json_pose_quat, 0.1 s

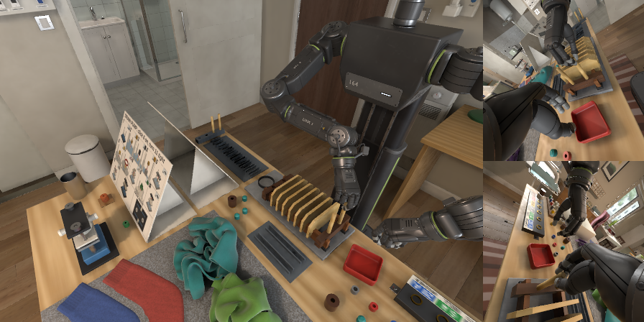R 383 166 146, 5 5 -100, 56 83 7, 4, tips 12 31 104, 20 47 105, 5 47 105, -8 37 47, -17 33 46. L 404 309 143, 0 -1 -100, -47 88 -1, 25, tips 13 -21 105, 20 -57 106, 6 -58 105, -9 -34 55, -18 -32 50. Base. Camera 917 368 734, -46 -61 -65, -79 61 -2
{"right": {"position": [0.383, 0.166, 0.146], "rotation": [0.018, 0.294, 0.955, 0.033], "gripper": 0.004, "thumb": [0.012, 0.031, 0.104], "index": [0.020, 0.047, 0.105], "middle": [0.005, 0.047, 0.105], "ring": [-0.008, 0.037, 0.047], "little": [-0.017, 0.033, 0.046]}, "left": {"position": [0.404, 0.309, 0.143], "rotation": [0.000, 0.243, -0.970, 0.004], "gripper": 0.025, "thumb": [0.013, -0.021, 0.105], "index": [0.020, -0.057, 0.106], "middle": [0.006, -0.058, 0.105], "ring": [-0.009, -0.034, 0.055], "little": [-0.018, -0.032, 0.050]}, "base": [0.000, 0.000, 0.000]}

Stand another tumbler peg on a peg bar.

{"right": {"position": [0.383, 0.166, 0.141], "rotation": [0.018, 0.295, 0.955, 0.030], "gripper": 0.000, "thumb": [0.013, 0.045, 0.099], "index": [0.018, 0.040, 0.102], "middle": [0.005, 0.040, 0.102]}, "left": {"thumb": [0.012, -0.021, 0.105], "ring": [-0.009, -0.034, 0.054]}}
